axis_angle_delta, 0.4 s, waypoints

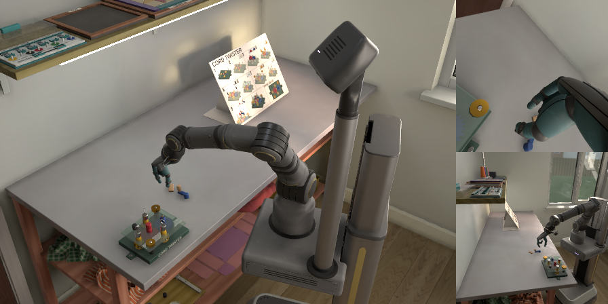R 486 31 124, -12 6 -99, 89 -44 -14, 16, tips 12 19 104, 13 59 105, 6 37 62. Base. Camera -91 1171 1110, 25 -79 -57, -95 -30 0

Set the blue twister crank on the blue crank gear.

position: 0.5 -10.2 -2.8; rotation: 0.03 0.42 -0.90 12.8; gripper: 1.6; thumb: 0.0 -0.1 0.0; index: 0.0 0.0 0.0; middle: 0.0 0.0 0.0
base: 0.0 0.1 0.0
